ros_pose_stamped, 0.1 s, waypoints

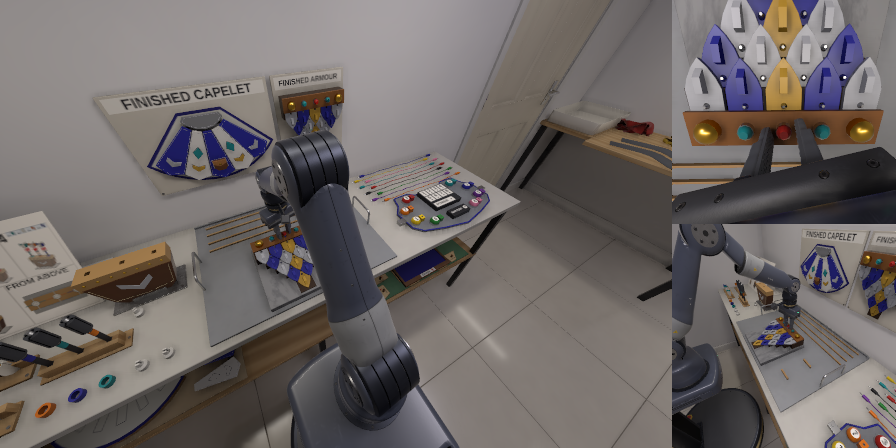R 564 23 84, -1 1 -100, -27 96 1, 29. Base. Camera 12 115 675, 61 -33 -72, -48 -88 0
pose: {position: {x: 0.5641, y: 0.0233, z: 0.0842}, orientation: {x: 0.138, y: -0.990, z: -0.006, w: 0.005}}
gripper: {position: 0.0289}
base: {forward: 0.0000, left: 0.0000, turn_left: 0.000}

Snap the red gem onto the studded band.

pose: {position: {x: 0.5601, y: 0.0241, z: 0.1075}, orientation: {x: 0.133, y: -0.991, z: -0.003, w: 0.001}}
base: {forward: 0.0002, left: 0.0001, turn_left: 0.000}
